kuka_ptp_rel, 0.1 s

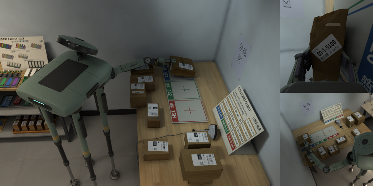R joints -23 66 73 74 82 27 -54, 941 -336 94, 48 -84 -24, -13 20 -97, 76. Torso joints 586. Base. Camera -783 -898 1438, 64 34 -69, 46 -89 -1

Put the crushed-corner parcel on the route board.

PTP_REL {A1 0.85, A2 2.01, A3 1.28, A4 -1.04, A5 1.04, A6 1.24, A7 -2.69}
GRIP(105.8)
